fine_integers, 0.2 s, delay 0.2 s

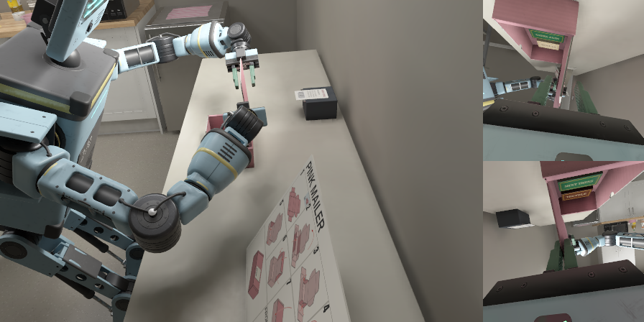R 558 28 1011, 5 93 -37, -100 2 -7, 5. L 568 243 1014, 0 -86 -51, 100 -4 7, 44. Base. Camera 542 -958 1537, -1 82 -57, 99 -5 -9
55821,2772,101090,-14792,14488,9334,548,56812,24298,101362,16424,15100,-8644,4431,0,0,0

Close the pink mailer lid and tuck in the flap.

55857,2779,101071,-14768,14507,9291,0,56961,27467,101507,17017,15711,-7985,4432,1,14,1
